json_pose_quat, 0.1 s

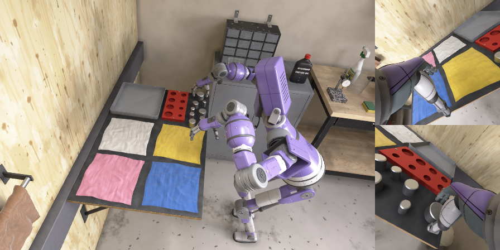R 484 -401 934, 0 0 -100, 100 0 0, 68, tips 15 5 124, 24 88 126, 6 88 125, -10 40 66. L 455 140 1096, 0 0 -100, -100 0 0, 96, tips 15 12 123, 21 -106 124, 4 -106 125, -13 -107 122. Base. Camera 543 1015 1980, 0 -73 -69, -99 -9 9
{"right": {"position": [0.484, -0.401, 0.934], "rotation": [0.000, 0.707, 0.707, 0.000], "gripper": 0.068, "thumb": [0.015, 0.005, 0.124], "index": [0.024, 0.088, 0.126], "middle": [0.006, 0.088, 0.125], "ring": [-0.010, 0.040, 0.066]}, "left": {"position": [0.455, 0.140, 1.096], "rotation": [0.000, 0.707, -0.707, 0.000], "gripper": 0.096, "thumb": [0.015, 0.012, 0.123], "index": [0.021, -0.106, 0.124], "middle": [0.004, -0.106, 0.125], "ring": [-0.013, -0.107, 0.122]}, "base": [0.000, 0.000, 0.000]}

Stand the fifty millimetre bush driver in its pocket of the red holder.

{"right": {"gripper": 0.065, "thumb": [0.015, 0.009, 0.124], "index": [0.024, 0.086, 0.126], "middle": [0.006, 0.085, 0.125], "ring": [-0.010, 0.040, 0.065]}}
